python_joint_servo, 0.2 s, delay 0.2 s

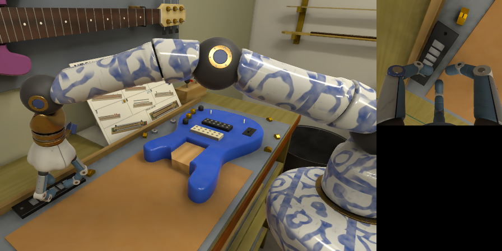R joints -21 68 32 44 -38 67 -134, 648 340 47, 19 0 -98, -98 0 -19, 27, tips 0 -22 133, 18 11 133, -19 10 133. Torso joints 591. Base. Camera 139 558 459, 49 -75 -45, -83 -56 3
arm.servo_j([-0.370, 1.182, 0.550, 0.759, -0.668, 1.163, -2.343])
arm.gripper.move(0.027)
arm.move_thumb(0.000, -0.022, 0.133)
arm.move_index(0.018, 0.011, 0.133)
arm.move_middle(-0.019, 0.010, 0.133)
torso.move(0.591)
base.move(0.000, 0.000, 0.000)

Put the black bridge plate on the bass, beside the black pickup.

arm.servo_j([-0.369, 1.194, 0.542, 0.780, -0.674, 1.129, -2.331])
arm.move_middle(-0.020, 0.011, 0.133)
